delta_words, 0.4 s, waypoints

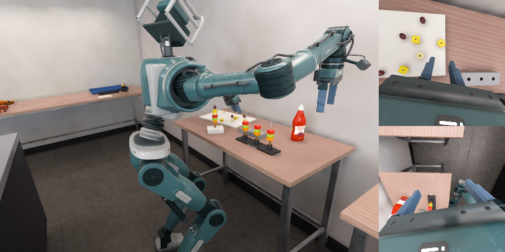R 445 211 723, 0 100 0, -69 0 -72, 110. L 287 414 1377, 43 88 22, 47 0 -88, 35. Base. Camera 518, -2 34 94, 100 6 0

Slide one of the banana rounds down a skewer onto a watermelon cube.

R right 0 L left 22 down 52 away 68 cw 1 tipright 1 B500500500
